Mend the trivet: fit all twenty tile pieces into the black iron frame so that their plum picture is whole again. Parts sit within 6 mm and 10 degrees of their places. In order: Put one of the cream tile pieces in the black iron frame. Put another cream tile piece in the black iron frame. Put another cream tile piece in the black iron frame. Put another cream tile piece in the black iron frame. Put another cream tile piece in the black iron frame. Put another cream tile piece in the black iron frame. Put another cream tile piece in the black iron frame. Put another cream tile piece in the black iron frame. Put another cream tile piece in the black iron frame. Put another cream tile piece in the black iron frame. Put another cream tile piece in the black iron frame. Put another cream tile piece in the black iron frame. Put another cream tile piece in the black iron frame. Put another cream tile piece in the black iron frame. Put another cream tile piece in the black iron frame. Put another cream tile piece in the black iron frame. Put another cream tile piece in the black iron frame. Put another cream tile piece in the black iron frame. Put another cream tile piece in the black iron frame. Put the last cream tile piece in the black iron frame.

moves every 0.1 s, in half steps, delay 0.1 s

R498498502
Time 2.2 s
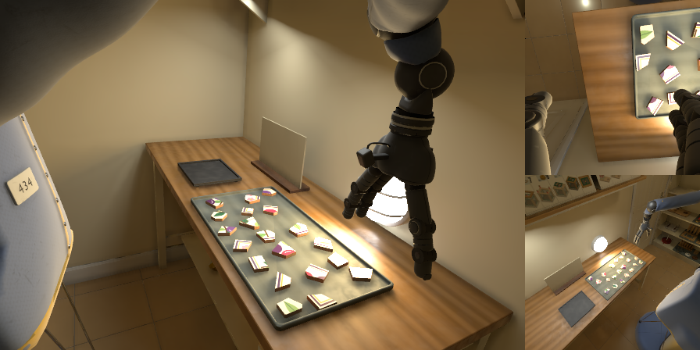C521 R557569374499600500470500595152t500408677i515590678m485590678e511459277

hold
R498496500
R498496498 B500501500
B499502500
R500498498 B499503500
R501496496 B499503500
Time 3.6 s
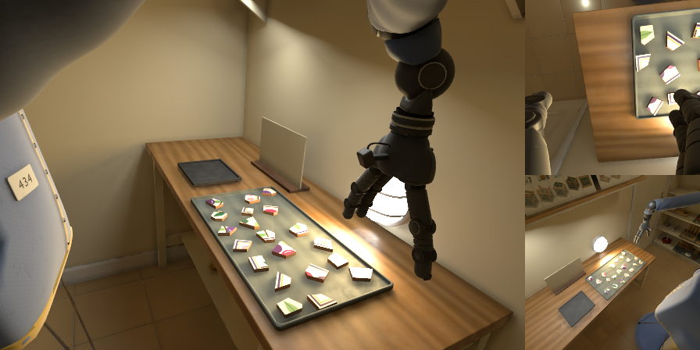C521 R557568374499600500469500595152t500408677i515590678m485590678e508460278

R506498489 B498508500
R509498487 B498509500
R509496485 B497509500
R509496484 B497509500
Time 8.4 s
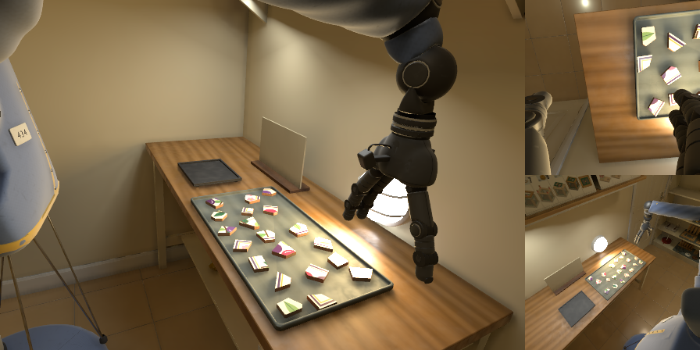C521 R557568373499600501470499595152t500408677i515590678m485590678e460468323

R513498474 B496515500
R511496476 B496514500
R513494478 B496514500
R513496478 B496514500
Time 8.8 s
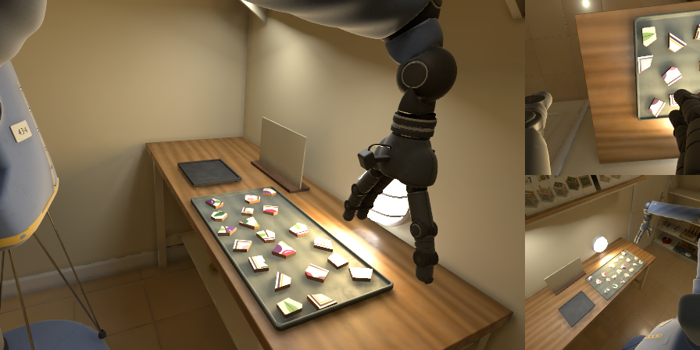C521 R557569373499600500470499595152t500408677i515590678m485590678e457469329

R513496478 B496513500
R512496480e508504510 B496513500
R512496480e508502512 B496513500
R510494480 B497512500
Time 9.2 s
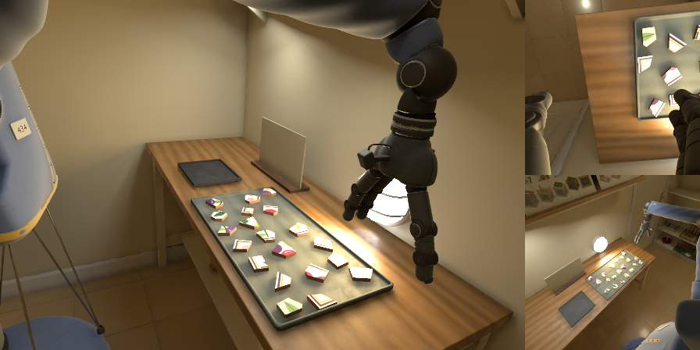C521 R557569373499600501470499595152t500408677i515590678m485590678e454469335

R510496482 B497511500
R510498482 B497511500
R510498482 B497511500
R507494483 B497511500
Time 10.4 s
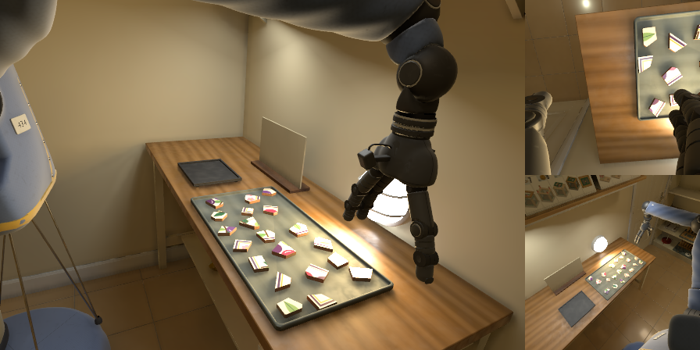C521 R557568373499600500470499595152t500408677i515590678m485590678e450471349

R504496493 B498506500
R502496492 B499505500
R501498494 B499504500
R501498494 B499504500
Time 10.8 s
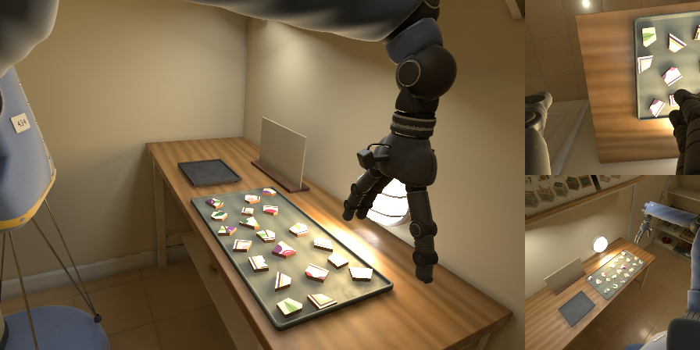C521 R557568373499600500470499595152t500408677i515590678m485590678e449472352

R501496496 B499503500
R500494498 B499503500
R500496498
B500501500
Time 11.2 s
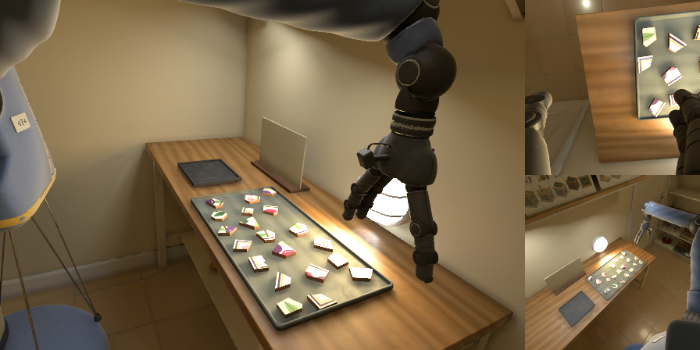C521 R557568373499600500470499595152t500408677i515590678m485590678e448472353

R498496500 B500501500
hold
R496496501
hold
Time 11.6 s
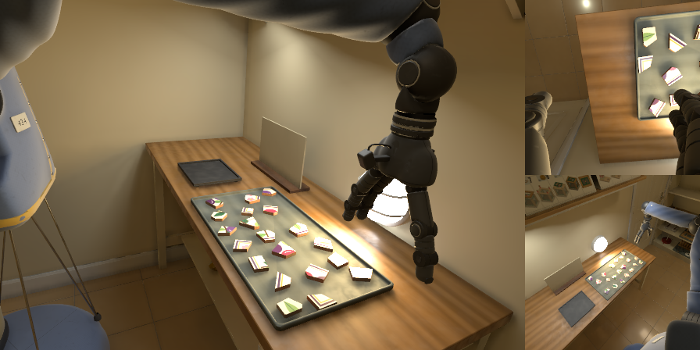C521 R557569373499600500470499595152t500408677i515590678m485590678e448472353

hold
R495498505
R487502522500498502500
R477508542499496504500
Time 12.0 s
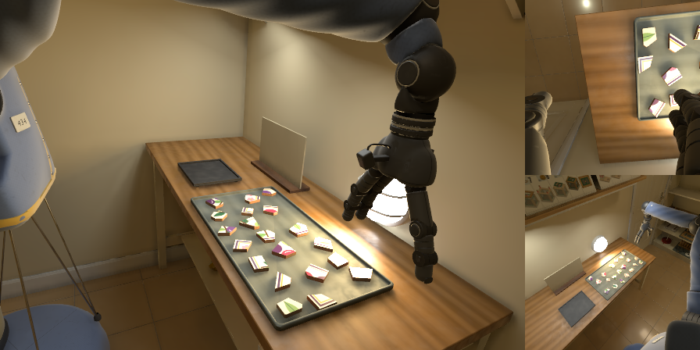C521 R557569373499600500470499595152t500408677i515590678m485590678e448472353

R466516569496494507500
R455524591496492511500
R448528608495488513500
R445530613495486515500e531500559
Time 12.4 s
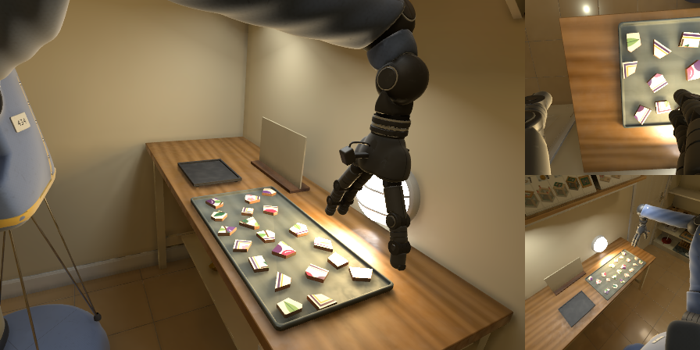C521 R550573386494600498466500594152t500408677i515590678m485590678e450472357

R445530611493486515500e533500568
R448528606495488513500e532506565
R457522585498492512500e526510552
R468514561498496508500e521510539
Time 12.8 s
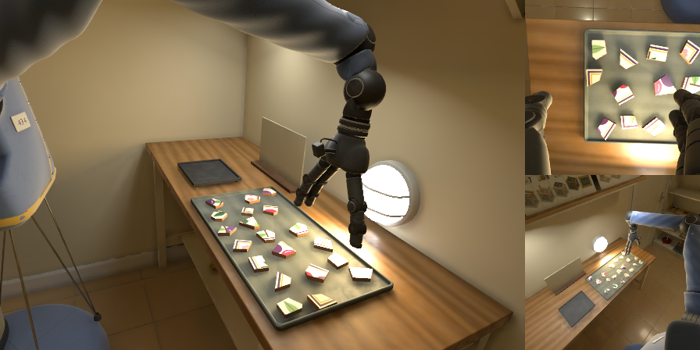C521 R539580409485598492456501590152t500408677i515590678m485590678e455471368

R481506533
hold
hold
hold
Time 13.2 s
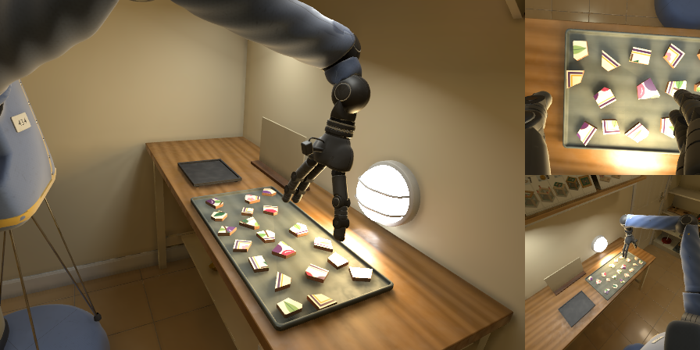C521 R535582417482598490455500589152t500408677i515590678m485590678e457471372

hold
hold
R495494503
hold
hold
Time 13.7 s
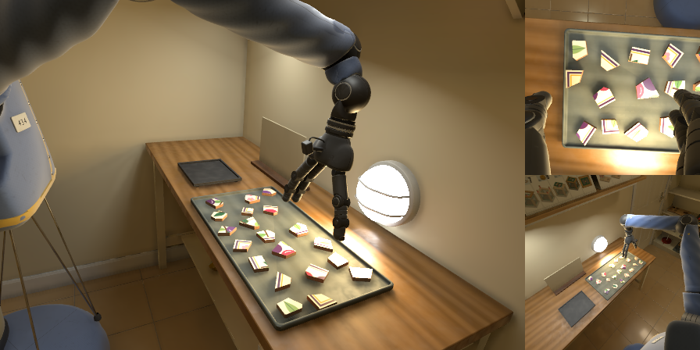C521 R535582418481598491455500589152t500408677i515590678m485590678e457471372

R498496502
hold
R497496504
R491496516e504494519
R481498533498500502500e503482537
R470496557497500504500e509484549
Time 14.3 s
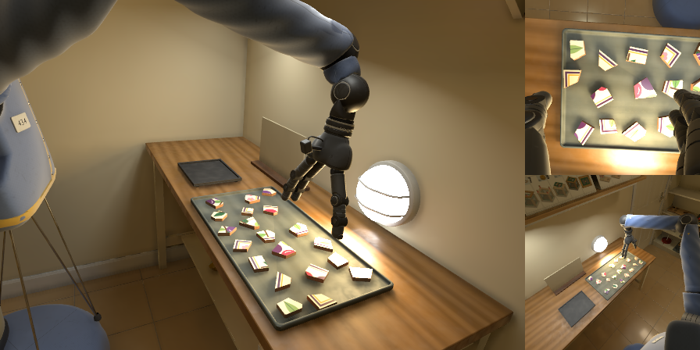C521 R534582420481598491455500589152t500408677i515590678m485590678e457470373

R462498576496500507500e516496554
R455500593496500509500e519496569
R451502604496500509500e515484591
R451498604496500509500e512486592
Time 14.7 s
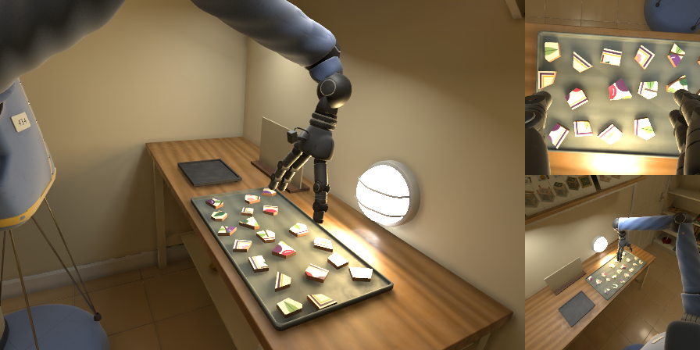C521 R526582437476596488455500589152t500408677i515590678m485590678e458466385

R452496599496500509500e515498580
R460500578496500507500e511500567
R470500557499500506500e500490559
R483496535e498492538
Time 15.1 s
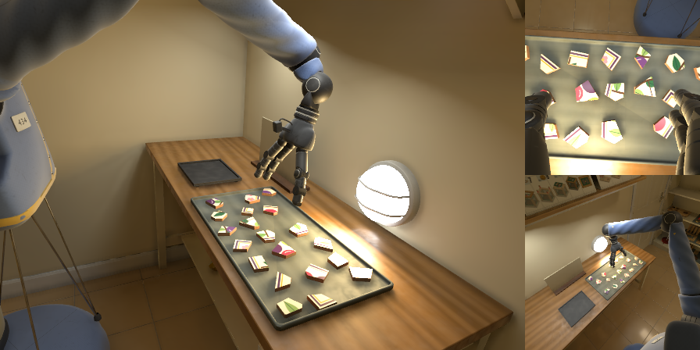C521 R517583455470594484455501589152t500408677i515590678m485590678e459463401

Re501500516
R496498501
hold
hold
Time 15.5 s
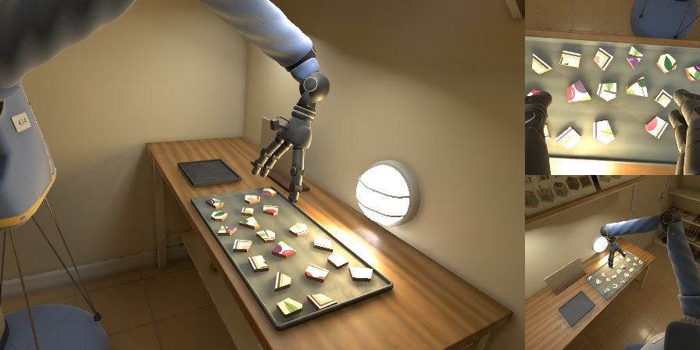C521 R515583458469594485455500589152t500408677i515590678m485590678e458461406

hold
R490496520
R480496539498500502500
R467498563497500504500
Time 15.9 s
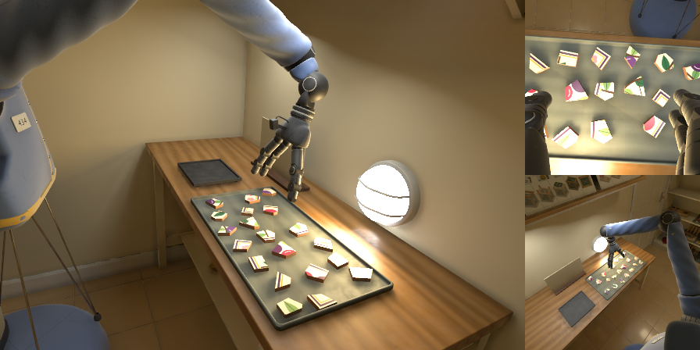C521 R514583461469594485455500589152t500408677i515590678m485590678e459461406

R460498580497500505500
R454498597496500507500e503502588
R449498604496500509500e492492611
R449498604496500509500e493500607
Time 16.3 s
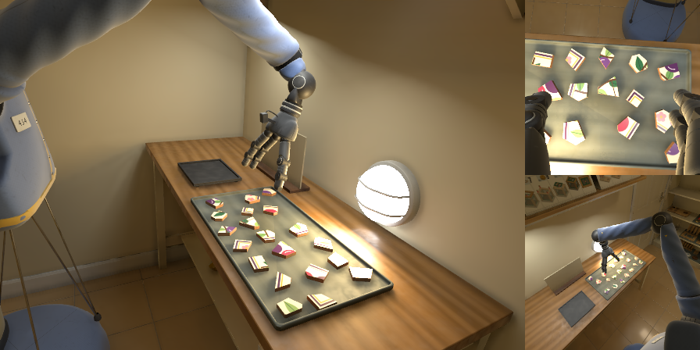C521 R506583478465592482455500589152t500408677i515590678m485590678e459461419

R453498595496500507500e499512587
R463498574499500506500e501516567
R471500553e496506552
R484498529502500502500
